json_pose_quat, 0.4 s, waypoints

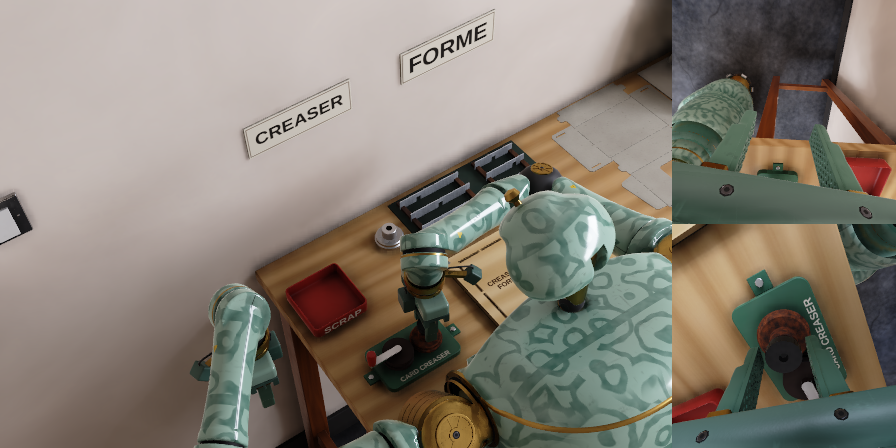R 373 72 76, -1 -1 -100, -97 24 0, 42. L 378 398 175, 0 -2 -100, 98 -18 0, 53. Base. Camera -413 635 1513, 57 -30 -76, -54 -84 -8
{"right": {"position": [0.373, 0.072, 0.076], "rotation": [0.004, 0.615, -0.788, 0.001], "gripper": 0.042}, "left": {"position": [0.378, 0.398, 0.175], "rotation": [0.008, 0.767, 0.642, -0.007], "gripper": 0.053}, "base": [0.000, 0.000, 0.000]}

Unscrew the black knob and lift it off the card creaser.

{"right": {"position": [0.373, 0.072, 0.077], "rotation": [0.004, 0.833, -0.553, 0.002], "gripper": 0.000}}
